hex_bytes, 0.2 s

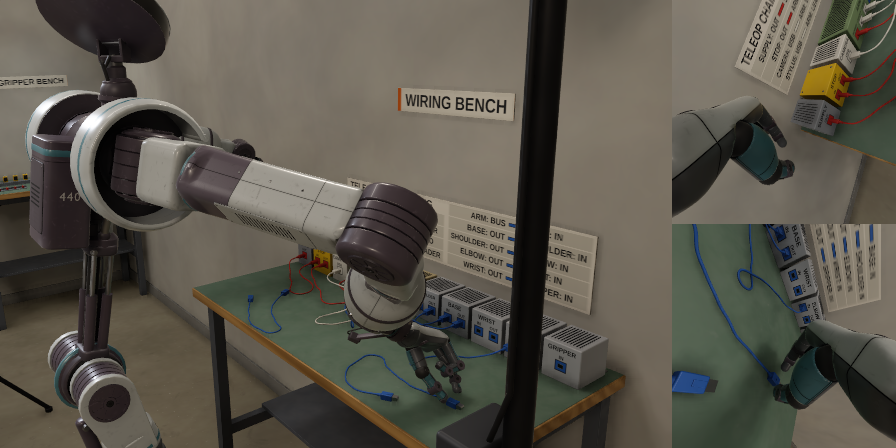R 229 702 1182, 41 82 -41, 73 -2 69, 14, tips 21 33 153, 23 82 155, 9 54 93. L -217 536 2162, -2 92 38, -100 0 -5, 14, tips 21 -34 153, 23 -83 155, 9 -54 93. Base. Camera 739, 0 27 96, 100 2 0

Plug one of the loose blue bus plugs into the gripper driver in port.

81F7FD82A80980080CE778008277F38017CC7F98067FD7F0800800800800800800E19800800800800800800800800800800800800
